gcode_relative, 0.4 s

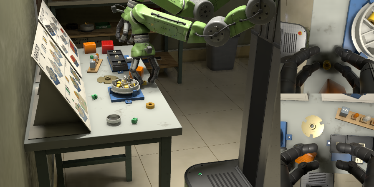R 529 -118 141, 34 3 -94, 8 -100 0, 30, tips 18 -23 131, 18 23 131, -18 23 131, -18 -23 131. L 465 47 27, -3 26 -96, 99 11 0, 28, tips 18 22 147, 18 -22 147, -18 -22 147, -18 22 147. Base. Camera 748 1464 605, -17 -90 -40, -98 19 -1

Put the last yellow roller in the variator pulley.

T1 G91 G1 X0.0 Y0.0 Z0.0 A0.0 B0.0 C0.0 S30.5
T2 G91 G1 X-0.1 Y0.1 Z-4.0 A0.0 B0.0 C0.0 S24.3
T2 M100 (thumb) 0.0 -3.0 0.0
T2 M100 (index) 0.0 3.1 0.1
T2 M100 (middle) 0.0 3.1 0.0
T2 M100 (ring) 0.0 -2.9 -0.1
